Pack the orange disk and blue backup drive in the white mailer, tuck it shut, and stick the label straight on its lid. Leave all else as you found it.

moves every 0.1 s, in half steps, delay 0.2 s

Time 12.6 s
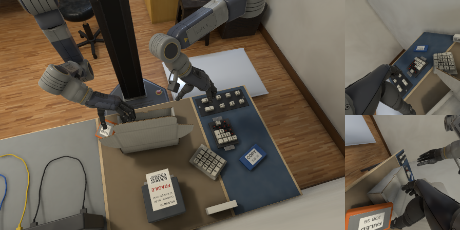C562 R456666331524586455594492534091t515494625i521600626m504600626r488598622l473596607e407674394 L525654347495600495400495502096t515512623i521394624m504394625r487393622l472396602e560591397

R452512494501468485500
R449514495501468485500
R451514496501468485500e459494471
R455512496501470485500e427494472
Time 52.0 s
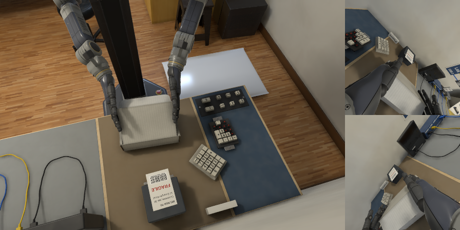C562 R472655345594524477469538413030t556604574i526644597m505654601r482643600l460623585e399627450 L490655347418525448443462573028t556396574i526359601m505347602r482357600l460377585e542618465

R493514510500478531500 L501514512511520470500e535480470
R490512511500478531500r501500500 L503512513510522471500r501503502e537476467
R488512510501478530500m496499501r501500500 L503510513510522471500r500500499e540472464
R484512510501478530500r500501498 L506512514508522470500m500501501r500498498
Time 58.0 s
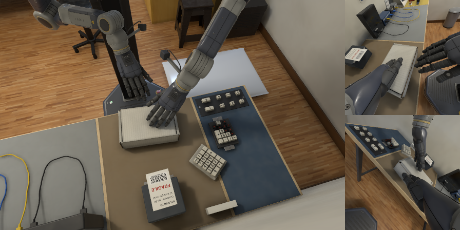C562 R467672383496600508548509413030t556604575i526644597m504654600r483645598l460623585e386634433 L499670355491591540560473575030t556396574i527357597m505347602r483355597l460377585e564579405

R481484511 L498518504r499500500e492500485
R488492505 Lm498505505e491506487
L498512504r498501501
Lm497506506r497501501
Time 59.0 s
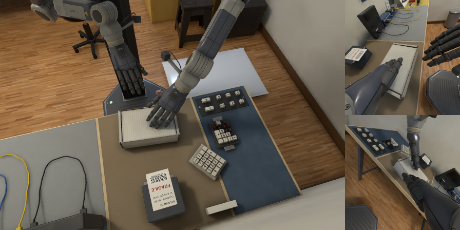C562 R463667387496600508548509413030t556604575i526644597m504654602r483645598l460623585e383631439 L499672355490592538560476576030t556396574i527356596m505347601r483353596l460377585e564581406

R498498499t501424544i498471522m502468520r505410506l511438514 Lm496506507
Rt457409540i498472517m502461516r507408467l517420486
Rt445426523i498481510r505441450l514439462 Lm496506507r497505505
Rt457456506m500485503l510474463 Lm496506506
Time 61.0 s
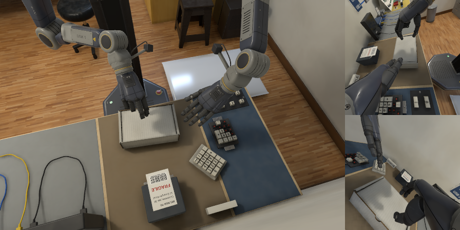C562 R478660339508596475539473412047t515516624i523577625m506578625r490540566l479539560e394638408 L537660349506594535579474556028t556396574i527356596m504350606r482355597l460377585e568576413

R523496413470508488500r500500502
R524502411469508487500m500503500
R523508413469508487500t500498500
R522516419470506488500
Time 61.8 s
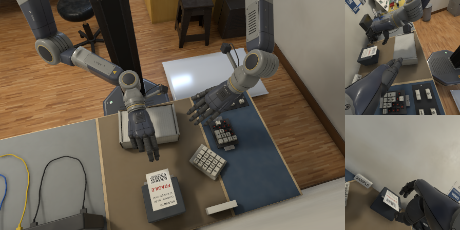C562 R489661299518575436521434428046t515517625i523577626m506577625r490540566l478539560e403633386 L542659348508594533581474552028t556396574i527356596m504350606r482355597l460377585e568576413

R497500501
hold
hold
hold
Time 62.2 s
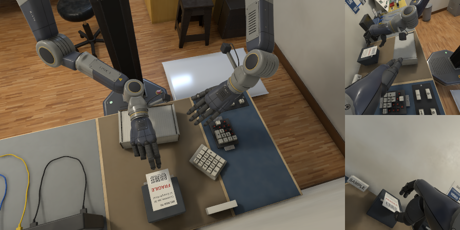C562 R491662295519571432518429432046t515517625i523577626m506577625r490540566l478539560e406631382 L542659348508594533581474552028t556396574i527356596m504350606r482355597l460377585e568576413

L497500501
L496500500
hold
hold
hold
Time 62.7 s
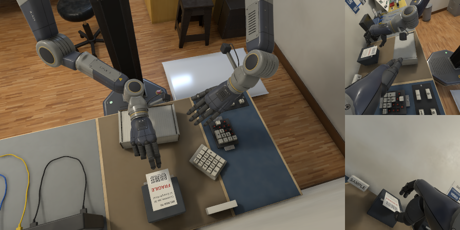C562 R491662296519571432518429432046t515517625i523577626m506577625r490540566l478539560e406631382 L541659348508594534581474552028t556396574i527356596m504350606r482355597l460377585e568576413

R499516497t500506500i500494500m500495500
R500534491
R502542487i500494500m500495500
R501540485t500505500i500493500m500495500
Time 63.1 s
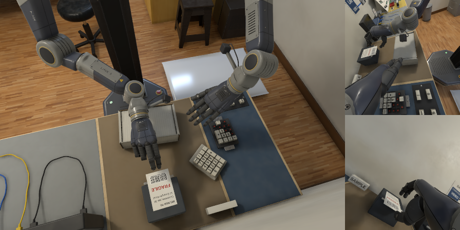C562 R491665295519571432518429432041t515519625i523575626m506575625r490540566l478539560e406631382 L541659348508594533581474552028t556396574i527356596m504350606r482355597l460377585e568576413

R503528481t500505500i500493500m500495500
R504512478i500493500m500495500
R505506476t500505499i500493499m500495500
R504502479t500505499i500493499m500495500
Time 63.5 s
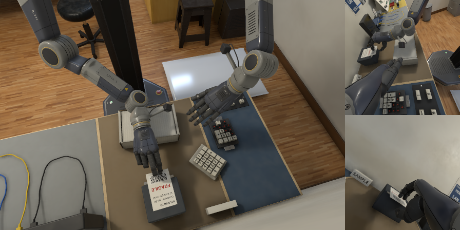C562 R492672291519571432518429432028t515525625i523566626m506569625r490540566l478539560e411628378 L541659348508594533581474552028t556396574i527356596m504350606r482355597l460377585e568576413

R501498489t500505500i500494500m500495500
R497498496i500496500m500495500
R497496501t500503500i500496500m500495500
Rt500504500i500498500m500495500
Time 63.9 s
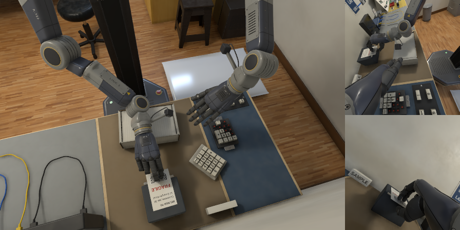C562 R493673287519571432518429432015t515530624i523559626m506563625r490540566l478539560e414626375 L541659348508594533581474552028t556396574i527356596m504350606r482355597l460377585e568576413

R496496503t500505500i501500500m500495500
Ri500501500m500495500
R497496501t500505500m500495500
R498496499t500502499i500499500m500499499
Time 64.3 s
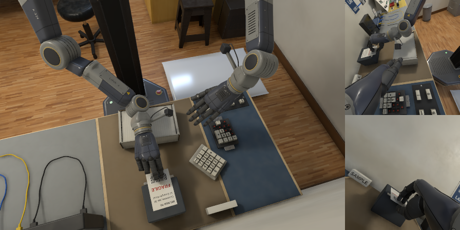C562 R493673287519571432518429432009t515533625i524557626m506557626r490540566l478539560e414626375 L541659348508594533581474552028t556396574i527356596m504350606r482355597l460377585e568576413

Rt500509497i499495498m500496497r500500499l500500499
Rr500500498
Rt501510497i499495499m500495498r500500497l501500498
Rt501507499i500497500
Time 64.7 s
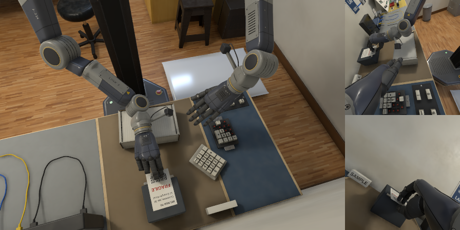C562 R493672287519571432518429432005t515536624i523555625m506556625r490540566l478539559e414626375 L541659348508594533581474552028t556396574i527356596m504350606r482355597l460377585e568576413

Rt501506498i500496499l501500498
Rt501507498i499495498m499494497r500501499
Rt501508497r500501499
Rt501509497i499495498m499494497r500501499
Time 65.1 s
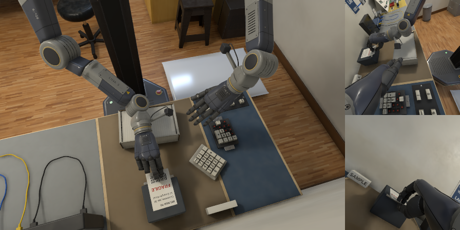C562 R493672287519570431518429432002t515538624i524554625m506556625r490540563l479539557e414626375 L541659348508594533581474552028t556396574i527356596m504350606r482355597l460377585e568576413

R497500501t501510497m500493497r500500499l500500499
R496488500t502511497i499494498
R497472496t501511496m500493497r500500499
R500458491t501511496i498492497m499493497l500501499
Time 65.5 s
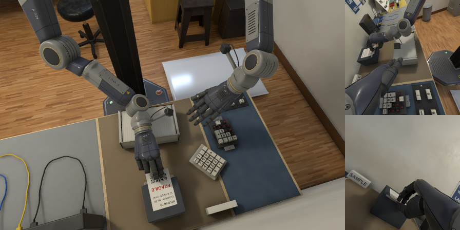C562 R493671287519570431518429432000t515540623i524554625m506554625r490541562l479539556e414626375 L541659348508594533581474552028t556396574i527356596m504350606r482355597l460377585e568576413

R501444489t501512495i498492497m499493497r500501499
R501432489t501513495i498491497r500501499
R499426497t501514495m500493497e487498494
R493436523t501515494i498491496m500492496r500500499
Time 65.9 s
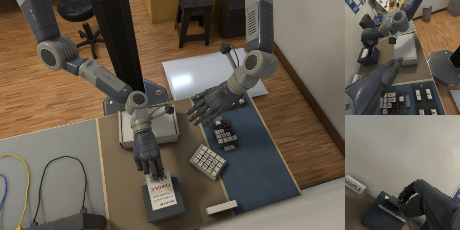C562 R494661284519571432518429432000t516542623i523552625m506552624r490541561l478540555e412626375 L541659348508594533581474552028t556396574i527356596m504350606r482355597l460377585e568576413

R487452554497502501500t502517493i498490495l500500499
R480474575496506500500t502518492i497489495m499491495r500500499
R480492586495506497500
R480502590495506497500t502520491m499490495r500500499
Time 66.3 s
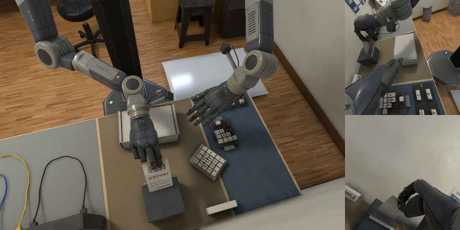C562 R492649291518570431518429432000t516541623i524551624m506552624r490541560l478540555e407629378 L541659348508594534581474552028t556396574i527356596m504350606r482355597l460377585e568576413

R480504590496506500500t502521491i497488495
R480506590496506500500t502522490i497487494m500489494l501500499
R480506590494506499500
R480504590494506499500t503524489i498485493m498488494r500501499
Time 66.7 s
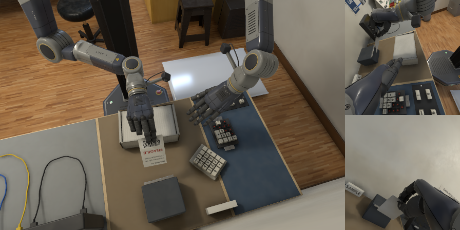C562 R488649311515568428514427434000t515542623i522552625m506552624r490541560l478540554e402635391 L541659348508594533581474552028t556396574i527356596m504350606r482355597l460377585e568576413

R481504587496504498500t503525488
R484504572496504498500
R488502555t504527486i498484492m502488493r499500499l500501499
R492500530498502499500
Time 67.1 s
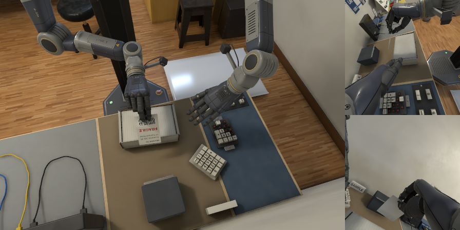C562 R484650329513565425511424436000t514542623i522552625m502551624r490542559l479540553e397637403 L541659348508594533581474552028t556396574i527356596m504350606r482355597l460377585e568576413

Rt503529485i497483491m502487492
hold
Rt503531484i497482491m497486492r500501499
R497502501499500502500t503532483i495484492m499485491l500500499
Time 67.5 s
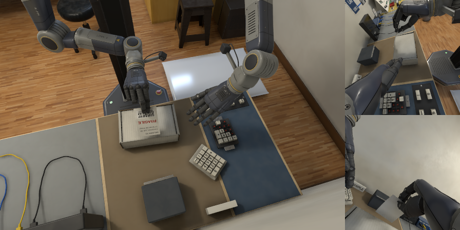C562 R482650335513564424510423436000t516542623i524551625m507551624r490542558l478541552e395638406 L541659348508594533581474552028t556396574i527356596m504350606r482355597l460377585e568576413

R497508501500498504500t504533481m500484490
R499518502499494506500t505533481i497481490r500500499 L496498500
R496526512499494506500i497479489 L476502495
R493530523 L452506489
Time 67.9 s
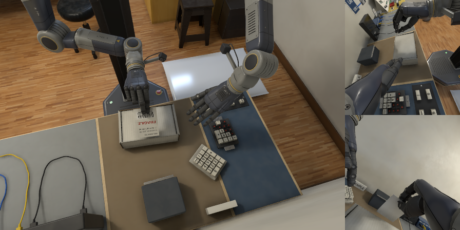C562 R483652334512565425512424437000t514542623i521552625m507551625r490543557l478541552e395638406 L541659348508594533581474552028t556396574i527356596m504350606r482355597l460377585e568576413

R494532530 L428510484e486504466
R493532532i495481490r500501499 L414512480e479506456
R493536528 L412518483e477510457
R495538524 L417524488500502500500e475516461
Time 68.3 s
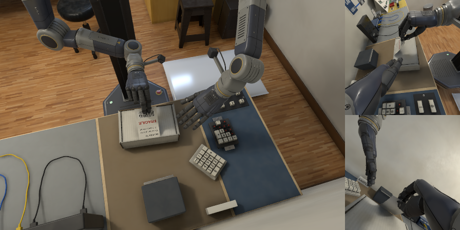C562 R482659339512565425515424437000t515542623i523551625m506551625r490542557l478541551e394638409 L530661345508594534581474552028t556396574i527356596m504350606r482355597l460377585e566577409

R497536519 L427530495e475522465
R497532514 L441534497e478522473
R497530510 L459538502e482522482
R496526507 L475534505
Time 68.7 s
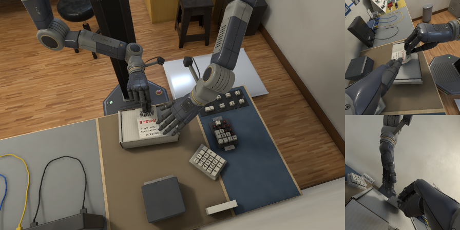C562 R481667344512564424515424437000t515542623i524551625m506551625r490543556l478541551e394638409 L513667342509594534582474551028t556396574i527356596m504350606r482355597l460377585e561580400

R497514505 L488518516
L494508530m499498498
L494508539m500499498
L497510541m501499499
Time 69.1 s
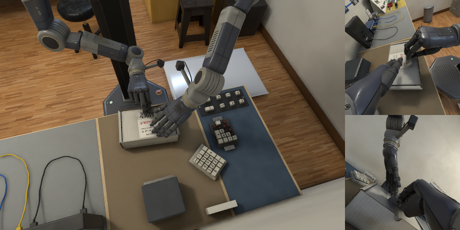C562 R481671345512564424515423437000t515542623i524551625m506551625r490543556l478541551e395638408 L508672344507594532582476553030t556396574i527356596m503347602r482355597l460377585e559583399

L505520531m501500499
L512534517e496510500
L514542512m502502501r500503504
L512544512m500504503r498506506
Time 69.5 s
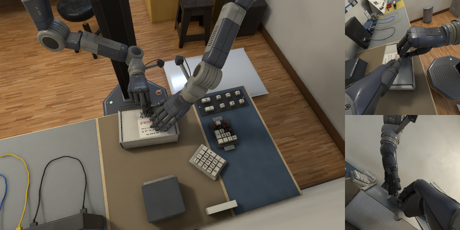C562 R481671345512564424515424437000t515542623i524551625m506551625r490543556l478541551e395638408 L508674349506595531582478553032t556396574i527356596m504342596r483351593l460377585e562584404

L508538511m498506506r497508509
Lm496508509
Li500501502m496512514r496509511l499500500
Lm495514517r495510513
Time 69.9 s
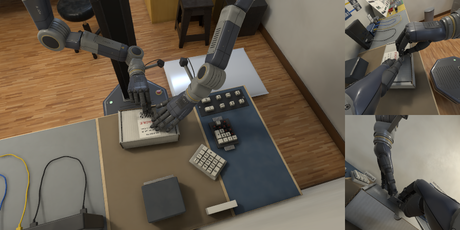C562 R481671345512564424515423437000t515542623i524551625m506551625r490543556l478541551e395637407 L509677349502596526583483554034t556396574i527355595m508338589r487347586l461377585e562588407

Rt503526487i496485493m499487493 L505524512i499502502r495511514
Rt501509497i498495498m499495498 Li499501501m494517519r494512515l499499499
Rt500499500i501501500m501501500 Li499501501m494515518r494512515
R496500498500500500500t502498500i505502500m503502500 Li499502502m494518521r493513516l500501500
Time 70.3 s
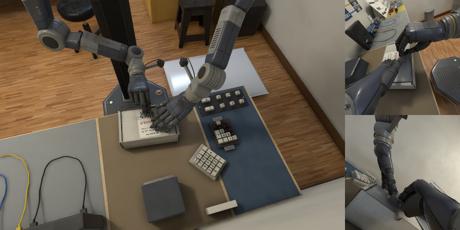C562 R481671346512564425515424437000t514542623i519551625m503552625r490543556l478541551e395638407 L509677349502597526583484554034t556396574i527356596m507340590r486348588l460376584e562589408

Rt501497500i502503500m501503500 Lm494519521r493513516l501502502
Rt500496500i501504500m501504500 Lm494519521r492514516
Rt500492500i501507500m501508500r500498503l500499502 Lm494519520r492515516
Rt500491500i500507500r500499503l501498505 Li501499499m494519521r492516517
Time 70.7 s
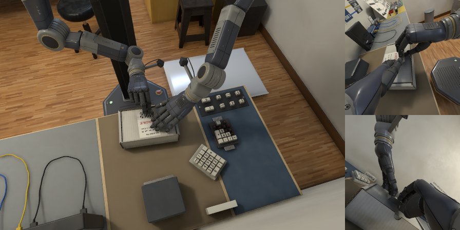C562 R481671346512564424515424437000t515539623i523554625m506554625r490543556l478541551e395638407 L509677349501597525583485554032t556396574i526357598m506341593r485350590l460377585e562589408

Rt500492500m500505500r500498506l500499504 Lm494520521r492516517
Rt500494501i500503501r500499503 Lr492517518
R499500502r500500502l500500502 Lr492518518
R497500510r500500502 Lm495520521r493520519
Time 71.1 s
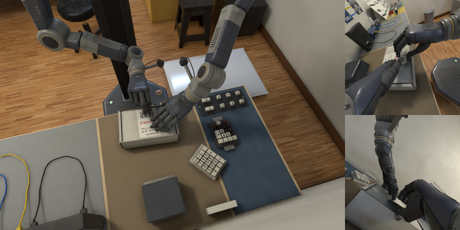C562 R481671345512564424515423437016t515531623i524561625m507561625r490541561l478540555e395637407 L508677349501597524583486553032t556396574i527357597m504342595r483351592l460378585e563589408

R498500517t499497501 Lm495521521r493522520
R498498526r500500502l501500502 Lm496522521r493521520
R496496534r500500502 Lm496521520r493522520
R496494540r500500502 Lm495521520
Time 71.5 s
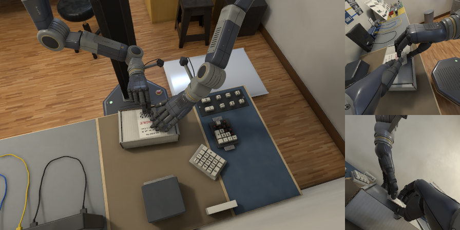C562 R480671346512564424515423438016t516531624i524562626m506562625r490541563l478540557e395638408 L508676349500597524584487553031t556396574i527357597m504343598r483353595l460378585e563589409

R495496533t499498500l500500501 Lm495522520r492522518
R496498522t500503500r500499501
R498500517t500504500r500499501
R500500509 Lm497522519r495521517
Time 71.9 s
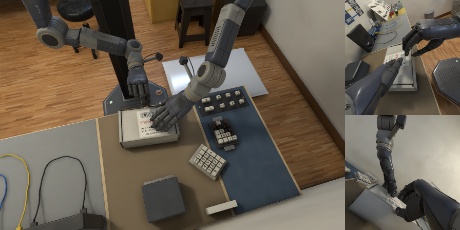C562 R479670354513564424515423438020t515527625i524562626m506562625r490541565l479540559e393638410 L508676349500597523583487554030t556396574i527357597m503345600r481355597l460378585e563589409

Lm498522519
hold
Lm498522519
hold
Lm498522519r495520516
R504502496
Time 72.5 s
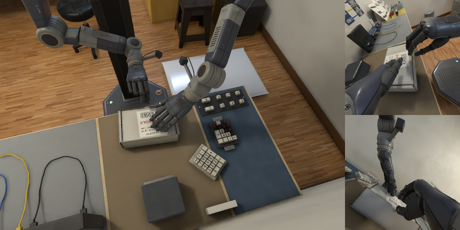C562 R479670356512564424515423437016t515531625i524562626m506562625r490540566l478540559e392638411 L508676348500597523584487553030t556396574i527357597m503346601r482356598l460378585e563589409

R505502494 Lm498523519
R504502496 Lr495519516
Lm499523519
Lr495519516
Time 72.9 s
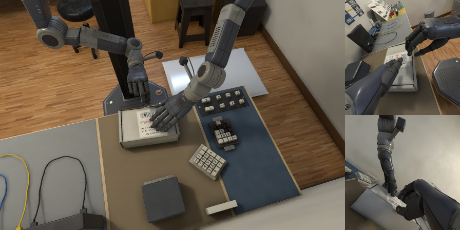C562 R479670355512564424515423437016t515531625i524562626m506562625r490540566l478540559e393638410 L508676348500597523583487554030t556396574i527357597m504346601r482356598l460378585e563589409

hold
R500500500t500497500i500503500m500503501 L516534517r495519516
R489492508t500489500i500511500m500511501 L508518515m498523520
R477480520t500481500i500519500m500519500 L499496515
R458466526502500501500t500476500i500524500m500524500 L493472523m499522518e495448455
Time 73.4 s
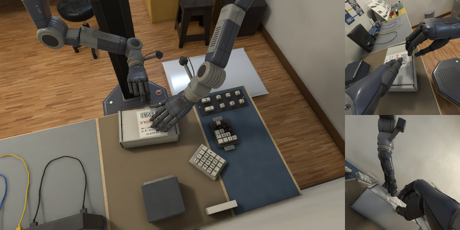C562 R479670356513564424515423437018t515530625i524563626m506563625r490540566l478540559e393638410 L508676348500597524583487554030t556396574i527357597m504347602r482356598l460378585e563589409

R440456526 L491458536m500520515r498515511e504440470
R426454519504500500500 L481466555m501514509r500509506e508450488
R420456509506500501500t500496499 L473484567m501495497r504490493e511466505
R420458500506500501500 L478512554m501483487r505485489
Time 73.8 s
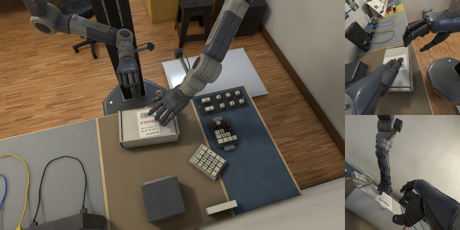C562 R469662360512566426516425436067t515506625i524588626m507588626r490540566l478540559e383635427 L506668353506595531582477552018t556396574i527357597m503369621r477374614l460378585e564581406

R428462497504500500500 L487534527m501482486r504485488
R444472497504502500500 L493538510m501487489r502491492
R461480498 L499528502m501491491r500494493
R479490501502500501500 L501520503m498496495r500497497
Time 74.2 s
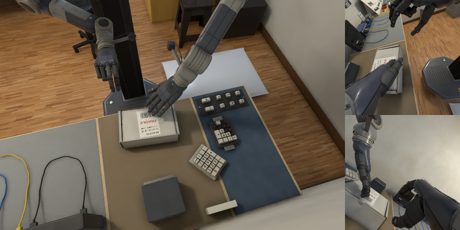C562 R453653361512570429517429432070t515504624i524589626m507589626r490540566l478540559e371625444 L502671363508594533582475552027t556396574i527357597m505352608r482360603l460378585e565579407

Lm497497497r499498498
R496500498 L502498501m496499499r498499499
L506480501r498499499
L517456502m497502501r498499499e511458501
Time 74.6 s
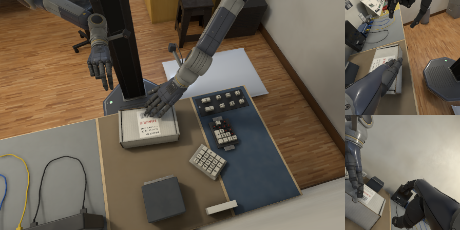C562 R449651361511571430517430431070t515504624i524589626m507589626r490540566l478540559e367622447 L502674363507595531582477552031t555396574i527357597m506344599r484354596l460378585e565582409

L532436507m500501501r500501501
L557438515m501501501r500501500
L579448517
L588456517r500499498e520472559
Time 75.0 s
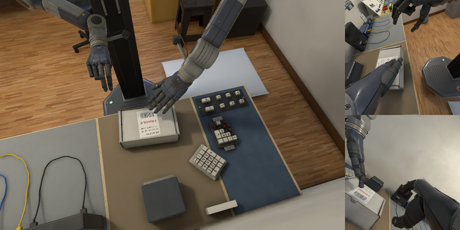C562 R449651360511571430517430431070t515504624i524589626m507589626r490540566l478540559e367622447 L508663364509594533582474552030t555396574i527357597m503346601r482355597l460378585e568575411

L584460515e515472555
L567468513e510480543
L547476510e506484528
L524486505r500497497
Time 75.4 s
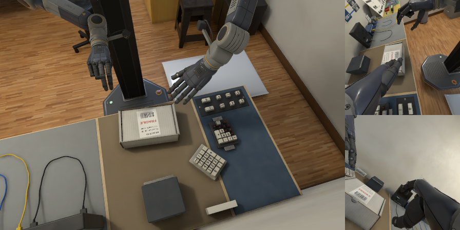C562 R449651360511571430517430431070t515504624i524589626m507589626r490540566l478540559e367622447 L526654367508594533582475552030t555396574i527357597m504347602r482357601l460378585e572568424

hold
hold
Lr500498497
Lr500499498
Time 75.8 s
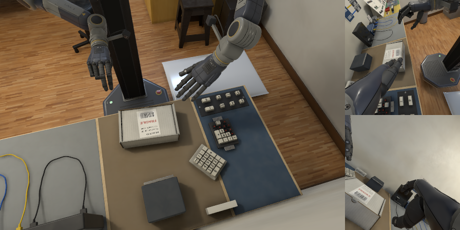C562 R449651360511571430517430431070t515504624i524589626m507589626r490540566l478540559e367623447 L531651368508594533582474552030t556396574i527357597m504347602r482355598l460378585e573566428

Lr500500499
R498500504 Lr500501501
R495500506
hold
